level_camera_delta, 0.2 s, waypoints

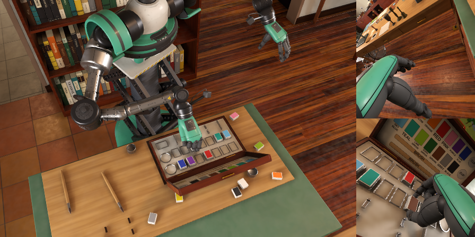R 62 1038 675, 0 100 -1, 39 -1 -92, 17, tips 14 23 124, 16 66 125, 7 45 63, -10 43 56, -22 42 50. L 408 926 1084, 1 100 0, -73 1 69, 96, tips 15 12 123, 21 -106 124, 4 -106 125, -13 -107 122, -28 -104 102. Base. Camera 1075, 0 79 61, 100 0 0

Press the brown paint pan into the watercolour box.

R500500501500499500485t501511498i501490498m500500500r500499501l500500500 L500500499500500500500 B500500500
